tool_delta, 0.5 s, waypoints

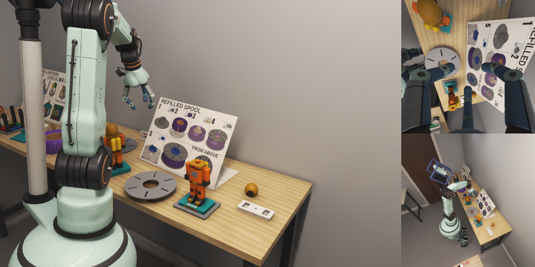R -219 388 1208, 14 97 20, 90 -21 39, 58, tips 0 -37 147, 32 18 147, -32 18 147. Base. Camera 1550, 0 39 92, 100 -1 0

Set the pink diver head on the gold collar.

R685443559495511460501i500500500m501499500
